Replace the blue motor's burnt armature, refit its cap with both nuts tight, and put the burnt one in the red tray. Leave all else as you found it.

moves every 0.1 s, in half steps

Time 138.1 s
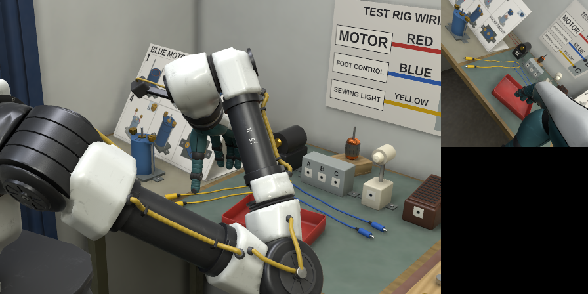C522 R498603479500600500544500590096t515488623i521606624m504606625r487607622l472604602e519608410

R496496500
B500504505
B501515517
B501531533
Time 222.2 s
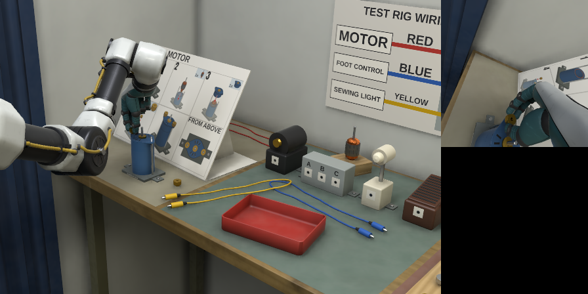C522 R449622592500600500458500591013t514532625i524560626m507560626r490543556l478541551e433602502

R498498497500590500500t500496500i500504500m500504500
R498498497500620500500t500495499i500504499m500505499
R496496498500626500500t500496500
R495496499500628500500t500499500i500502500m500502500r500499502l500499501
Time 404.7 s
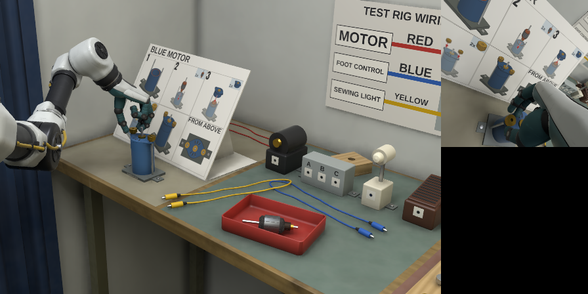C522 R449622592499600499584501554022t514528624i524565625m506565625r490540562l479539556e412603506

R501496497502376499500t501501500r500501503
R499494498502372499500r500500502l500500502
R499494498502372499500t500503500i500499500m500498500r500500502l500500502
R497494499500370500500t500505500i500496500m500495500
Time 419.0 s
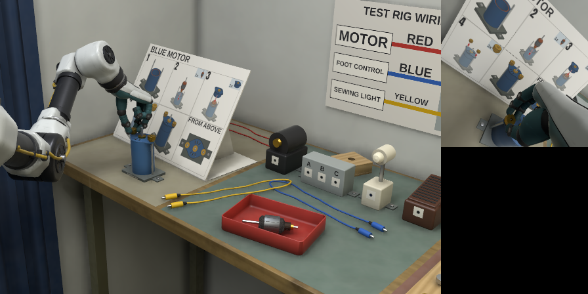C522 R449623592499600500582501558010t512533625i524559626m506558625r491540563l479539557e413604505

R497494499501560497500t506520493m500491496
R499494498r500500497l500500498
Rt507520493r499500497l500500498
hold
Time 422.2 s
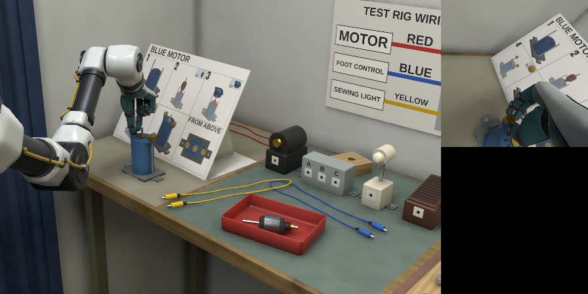C522 R449622592500600500513500599011t515533625i524559626m506558625r490541564l479539558e425609501

R497496499500568500500t503522492i497487495r500500497l501501498
R497496499500588500500l501501498
R497496499500594500500t505523492i497486495m500492496r500500497l501501498
R499496498500596500500t506526490i497485494m500491495r500500497l500500498
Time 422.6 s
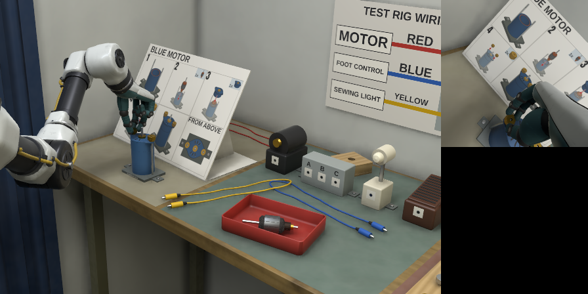C522 R449622592499600500553500585010t513533624i525558626m505558625r490540561l479540555e416608503

R499496498499590498500t507529488i496484494m500490495l500500498
R499496498501562497500t508530487m500489494r499501497l500500498
R499496498501528497500l500501498
R499496498
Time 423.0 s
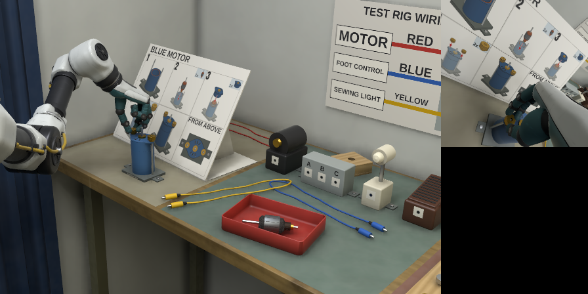C522 R449622592500600500587499549009t512533624i525558626m506558625r490541557l479541552e411603506

hold
Rt510529487i496483493r500502499l500501499
Rt505515495i498491497m500494497r500501500
Rt499500500i499500500m500499500r500499500l500499500
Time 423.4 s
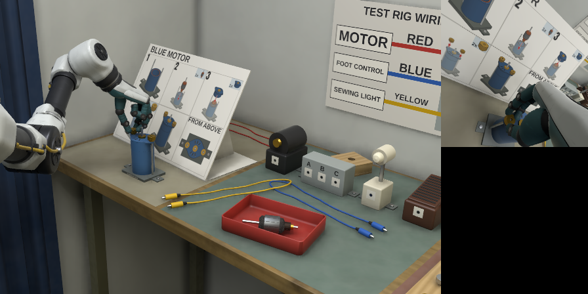C522 R449622592501600500587499548010t512533624i525558626m507558625r490542556l478542551e411602506

Rt500498500i499503500m500502500r500499501l500499501
Rt500497500i500505500m500504500
Rt502492499i501512499m500511500r500500502l501500501
Rt503492499i499510499m500511500l501498503
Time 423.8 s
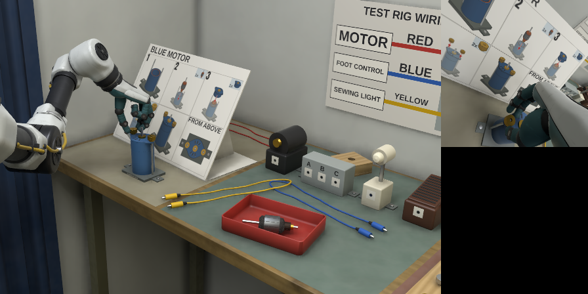C522 R449622592500600500587500549023t512527624i525566626m507565625r490541558l478541552e411602506

Rt503495500i499506500m500506501r500499506l501498506
Rt502500500i499501500r500499504
R499490498i500499500
R499478498m500499500r500500502l500500502
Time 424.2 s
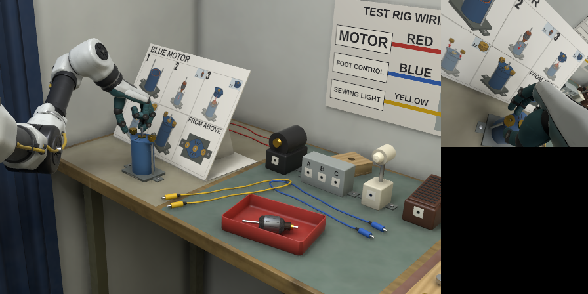C522 R449622592500600500587500549029t515525624i524569625m506569626r490540562l479539558e411602506

R497462499r500500502l500500502
R496448498r500500502
R504452491498484501500r500500502
R516468479498452501500r500500502
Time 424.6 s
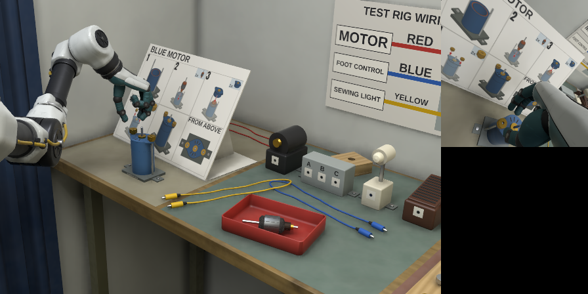C522 R449615592500600500586500551028t515525624i524569625m506569626r490540565l478539559e412599508

R530488468500426500500
R534496463500414500500
R532496464500412500500
R531496465500410500500
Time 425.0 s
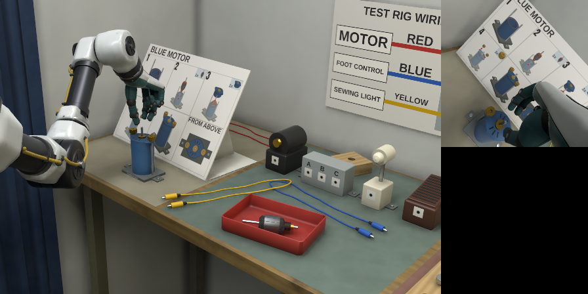C522 R456614585500600499543500590028t515525624i524569625m506568626r490540566l478539560e423608502

R531496465500410500500
R531496465500412500500
R524504470501428502500
R513518483501458502500
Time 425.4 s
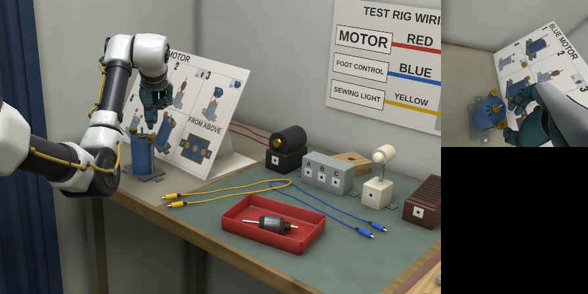C522 R462614580500600500493500600028t515525624i524569625m506568626r490540566l478539560e440610495

R502530492
R496532498
R497528499
R499522498
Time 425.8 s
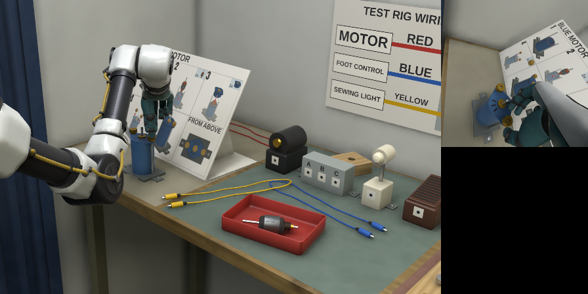C522 R462621580500600500490500600028t515525624i524569625m506568626r490540566l478539560e442612492

R499516498t500503501i499495500m500494500
hold
Rt500504500i500495500m500494500
Rt500506500i500495500m500494500
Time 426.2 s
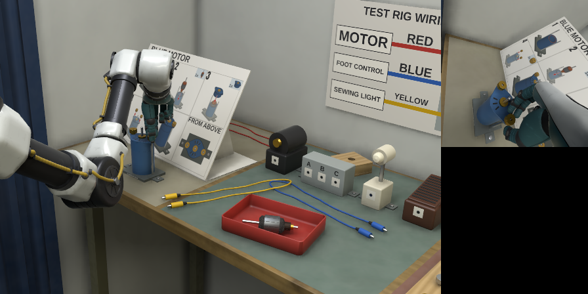C522 R462622579500600500490500600019t515528625i524564625m506562626r490540566l478539560e442613492

Ri500495500m500494500
Rt500504500i500495500m500494500
Rt500501500i500499500m500498499
Rt501508498i499497499m499496498r500500499l501500499
Rt502516495i499494498m499493496r500500497l501500497
Rt502520493i498491497m499490495
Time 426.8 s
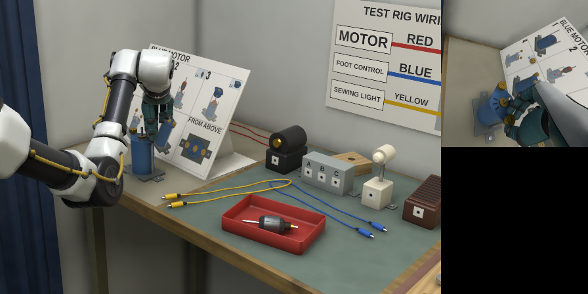C522 R462622580500600500490500600012t515532625i524560626m506559626r490540565l479539559e442613492

Rr500500497
Ri498490497r500500497l501500497
Rt502518494
Rt502513496i499493497m500493497r500500497
Rr500500497l500500498
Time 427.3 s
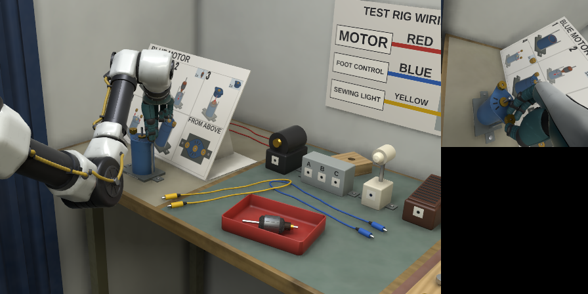C522 R462622579500600500490500600011t515533624i524560625m506558625r490540560l479539554e442613492

Rm500494498l500500498
Rt501513496i499493498r500501497
Rl500501498
hold
hold
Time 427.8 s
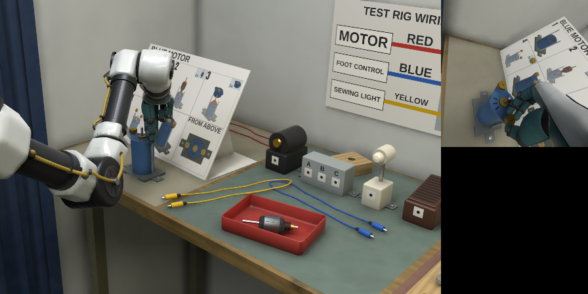C522 R462622579500600500490500600011t515533624i524560625m506558626r491541557l479540552e442613492

R497496499500546500500r499501499l500501499
R497496499500592500500
R495496499500624500500t501514495r499502499l500501500
R496494500499628498500t502517495i498492497m500493497l500501500
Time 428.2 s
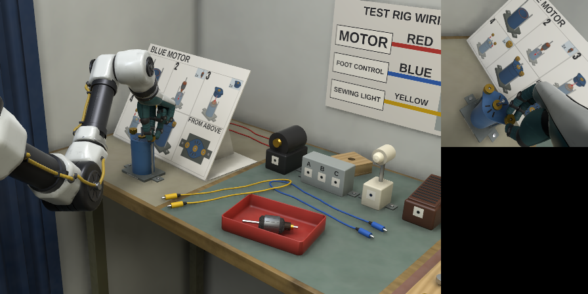C522 R462622579499600500545501589011t514533624i524560625m506558626r490542556l478541551e432616493

R496494500499630498500t503518494i498491497m500492496
R497494499501628497500t504519494r500501500
R497494499501626497500
R497494499501622497500
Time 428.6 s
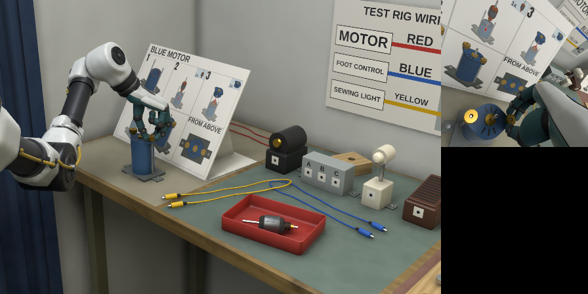C522 R462623579499600500593501536010t513533624i524559625m506558625r490543556l478542551e419609501

R497494499499606498500
R497494499499588498500
R498494501500574500500
R500494500502562499500t503512496i499494498m500494497
